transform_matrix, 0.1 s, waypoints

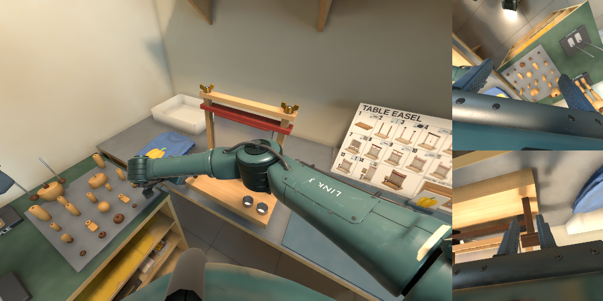R 549 52 99, 54 -46 -71, 65 76 0, 28. L 290 300 401, 0 0 -100, 0 100 0, 110. Base. Camera 112 -14 569, 74 -13 -66, -17 -99 0
right matrix: -0.537 0.651 0.536 0.549 0.460 0.759 -0.461 0.052 -0.707 -0.001 -0.707 0.099; gripper: 0.028
left matrix: -1.000 -0.001 0.000 0.290 -0.001 1.000 -0.001 0.300 0.000 -0.001 -1.000 0.401; gripper: 0.110
base: 0.000 0.000 0.000

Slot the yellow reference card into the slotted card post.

right matrix: -0.536 0.654 0.533 0.544 0.470 0.756 -0.455 0.053 -0.701 0.007 -0.713 0.109; gripper: 0.023
left matrix: -1.000 -0.001 0.000 0.290 -0.001 1.000 -0.001 0.300 0.000 -0.001 -1.000 0.400
base: 0.000 0.000 0.001
